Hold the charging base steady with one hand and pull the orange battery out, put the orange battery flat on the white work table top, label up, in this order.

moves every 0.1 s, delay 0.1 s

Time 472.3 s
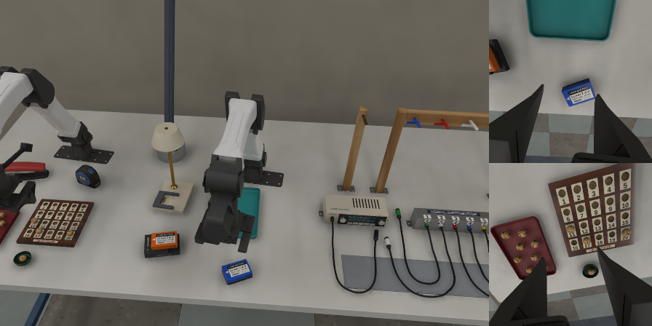C541 R348717457502600502598499481075 L493719430499600501598501482075

hold
R509504495500504498500 L496500499498504502500
R523511487499510495500 L489501499495509506500
R539516478498517492500 L482503499493515510500
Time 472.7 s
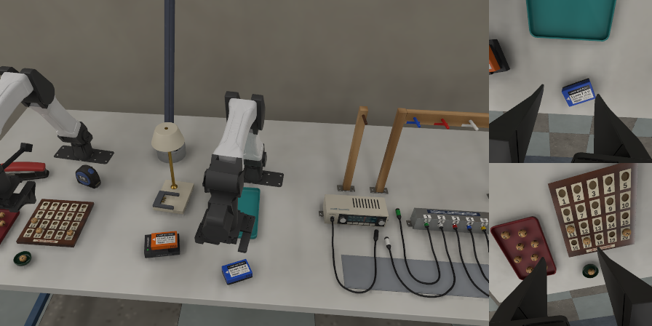C541 R349717457502600502598499481075 L493719430499600501598501482075

R554519469497522489500 L475505500491521513500
R565521465498526487500 L470503500489525516500
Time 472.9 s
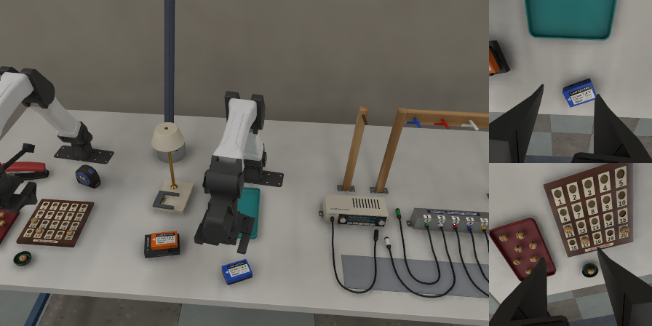C541 R353718455504600501597496475075 L491721431496600501597504477075

R569519464499529486500 L467503498487527517500
R570515465500531485500 L467503498486528517500
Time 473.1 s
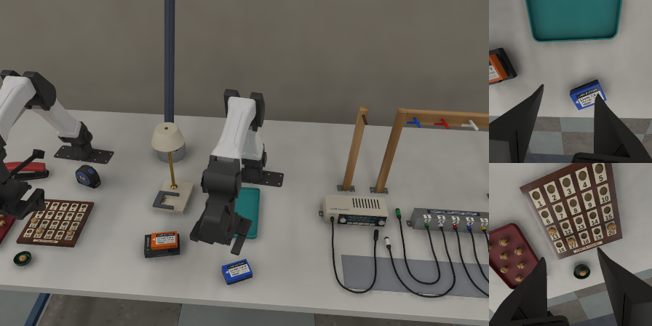C541 R362722451509600500594491466075 L488722431490599498594509467075

R570512466501532485500 L468504498485528517500
R570510468503532484500 L468504498485529517500
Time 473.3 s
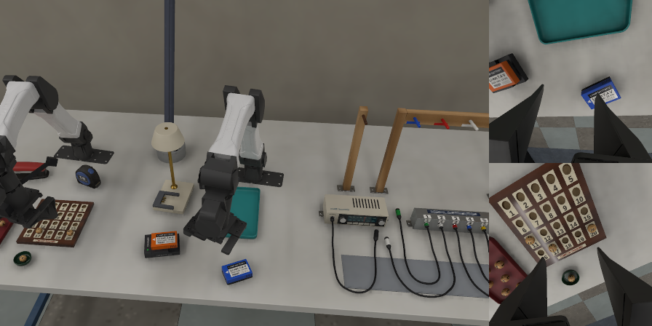C541 R368723448513599499590488457075 L485723432485599496590512459075

R570510471504531484500 L468503499484529517500
R570510474506531484500 L467502499483529517500
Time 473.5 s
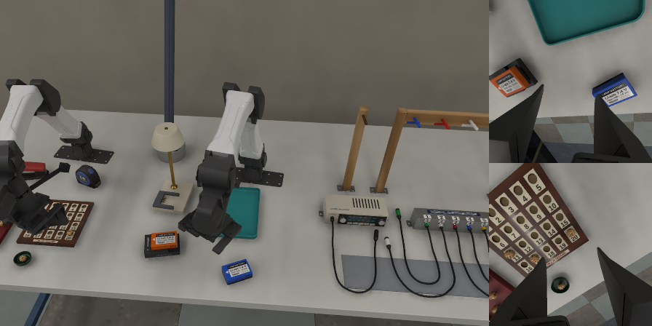C541 R378725445519598498582483446075 L481724433478597494584516448075

R570509476508530484500 L467501499483529517500
R570508479510529484500 L467500500482529516500
